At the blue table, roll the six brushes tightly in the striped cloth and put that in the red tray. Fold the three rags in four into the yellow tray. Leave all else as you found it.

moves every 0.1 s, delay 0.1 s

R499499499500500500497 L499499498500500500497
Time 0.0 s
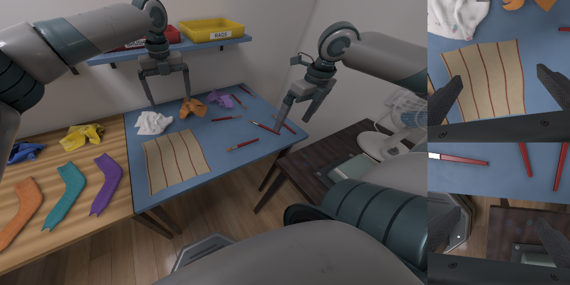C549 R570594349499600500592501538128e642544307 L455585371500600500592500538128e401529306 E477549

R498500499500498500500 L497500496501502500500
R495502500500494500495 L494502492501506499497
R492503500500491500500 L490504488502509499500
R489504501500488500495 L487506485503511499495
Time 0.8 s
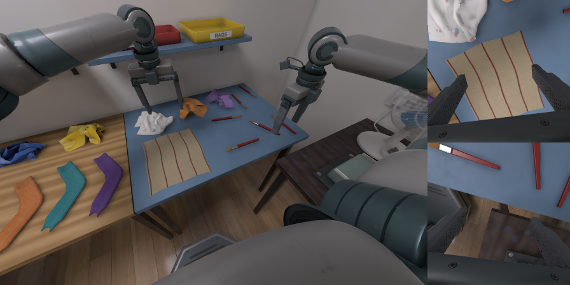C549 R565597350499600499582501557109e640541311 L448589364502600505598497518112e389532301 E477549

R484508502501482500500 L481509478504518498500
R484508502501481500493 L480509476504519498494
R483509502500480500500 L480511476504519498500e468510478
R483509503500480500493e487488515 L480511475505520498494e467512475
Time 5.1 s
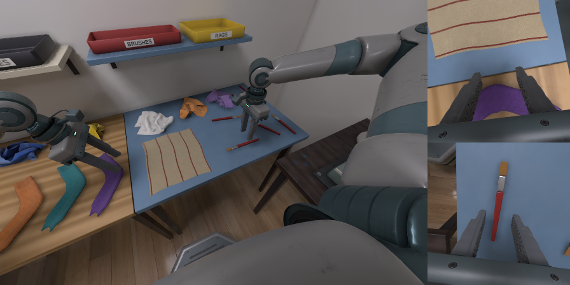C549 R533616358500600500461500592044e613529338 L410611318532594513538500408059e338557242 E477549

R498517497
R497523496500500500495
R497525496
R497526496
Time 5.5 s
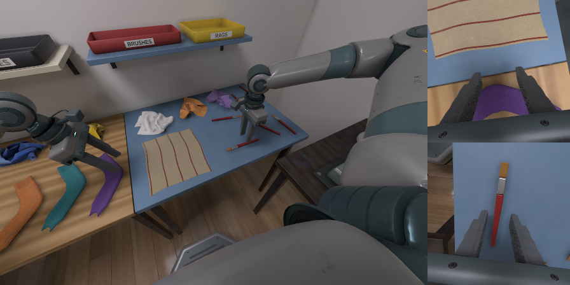C549 R532622357500600500462500592038e612531340 L410611318532594513538500408059e338557242 E477549

R497523497
R497520497
R498513497
R499506498500499500497
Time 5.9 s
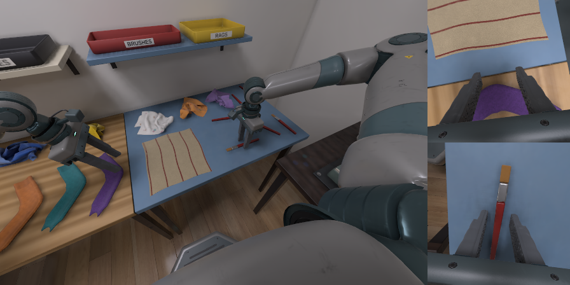C549 R531631356500600500462500592038e609535342 L410611318532594513538500408059e338557242 E477549

hold
hold
hold
R501499500500500500497
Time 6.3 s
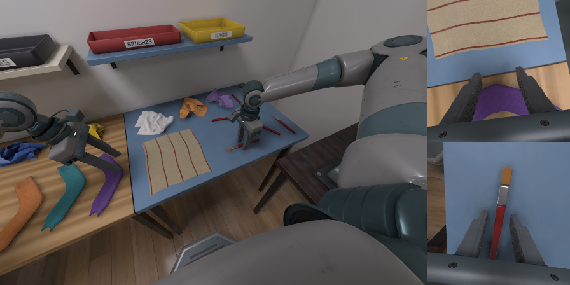C549 R531633356500600500461500592038e609536343 L410611318532594513538500408059e338557242 E477549

hold
hold
R500499499
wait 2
R500499499501500500495
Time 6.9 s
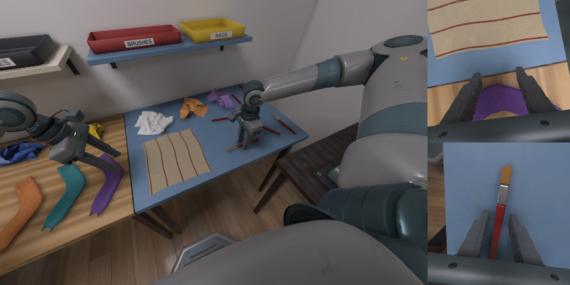C549 R531633356500600500461500592035e609536343 L410611318532594513538500408059e338557242 E477549

hold
R500499499500500500495
hold
R500499499500500500495
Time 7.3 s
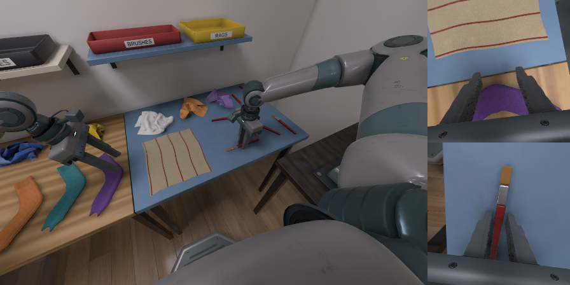C549 R531633356500600500461500592025e609536343 L410611318532594513538500408059e338557242 E477549

hold
R500499499500500500495
hold
R500499499500500500495
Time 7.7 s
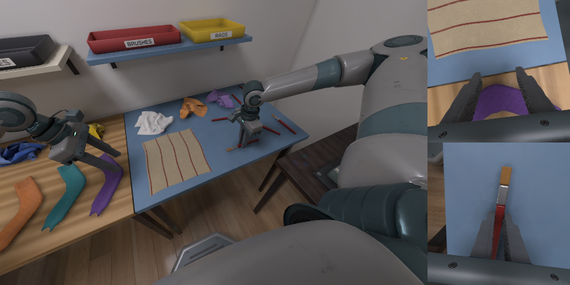C549 R531633356500600500461500592015e609536343 L410611318532594513538500408059e338557242 E477549

Re498497501
hold
hold
R501499499500500500496
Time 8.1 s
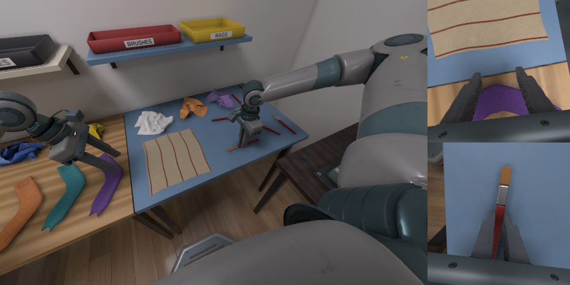C549 R531633356500600500461500592014e609536343 L410611318532594513538500408059e338557242 E477549

hold
R500499499500500500505
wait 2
R500497500
R498487499
R495476498
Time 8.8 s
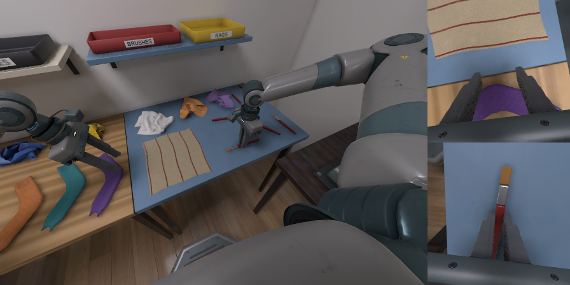C549 R531632356500600500461500592013e609535343 L410611318532594513538500408059e338557242 E477549

R491470497
R488472496
R484480496
R480489495e480489510
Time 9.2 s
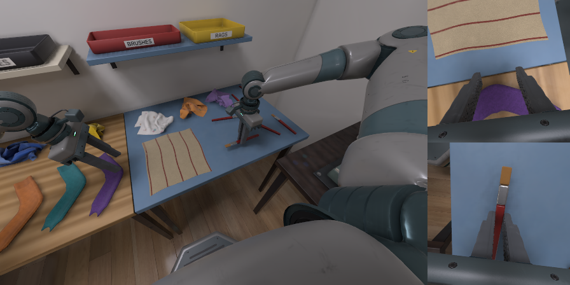C549 R528623356500600500461500592013e608531343 L410611318532594513538500408059e338557242 E477549

R474495493e474489513
R468498491
R462498489
R457498487500501501500
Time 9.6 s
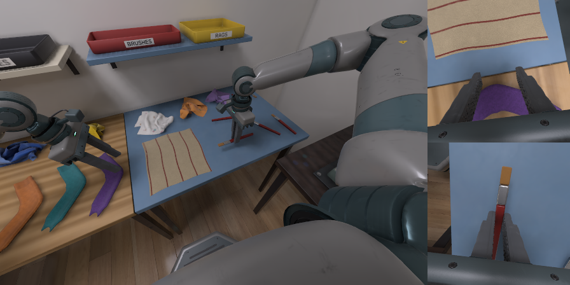C549 R519621353501600500461500592013e599527347 L410611318532594513538500408059e338557242 E477549

R453498486e451493518
R450499485e446493517
R449498484e444494515
R448499484e442495512
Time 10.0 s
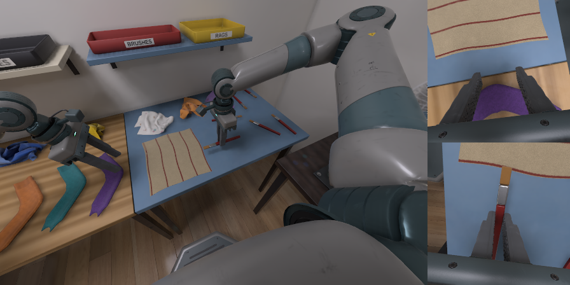C549 R503621349500600500462500592013e582525353 L410611318532594513538500408059e338557242 E477549

R447499484 L501499499
R448499484
R450499484
R453499485 L501499499
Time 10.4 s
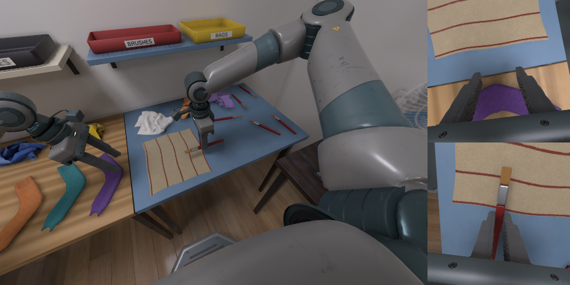C549 R484620344501600500462501592013e561523357 L411611318532594513538500408059e338557242 E477549

R457499486e453500500
R460500487
R463506488501500501500
R466513489
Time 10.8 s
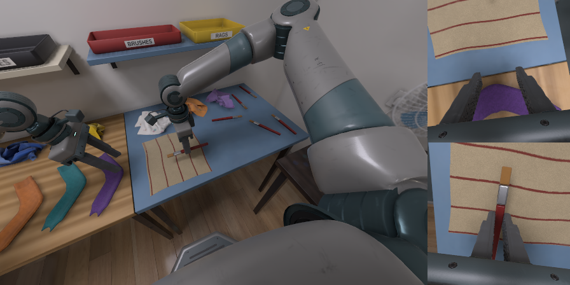C549 R467620339500600500462501592013e544523357 L411611318532594513538500408059e338557242 E477549

R471518490
R476518492
R486513494
hold
